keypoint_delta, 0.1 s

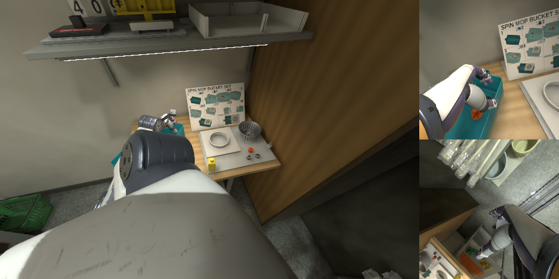R 378 539 -248, -11 40 91, 39 86 -33, 96, tips 15 -12 123, 21 106 124, 4 106 125, -13 107 122, -28 104 102. L -197 556 573, 36 90 23, 35 10 -93, 40, tips 15 -19 125, 23 -74 125, 6 -74 125, -10 -41 66, -21 -39 59. Base. Head 62 49. Camera 753, 0 76 65, 100 0 0

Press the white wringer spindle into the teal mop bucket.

R500500500 L558497501502498511506490512t500500500i500500500m500500500r500500500l501500500 B500500500 E500500
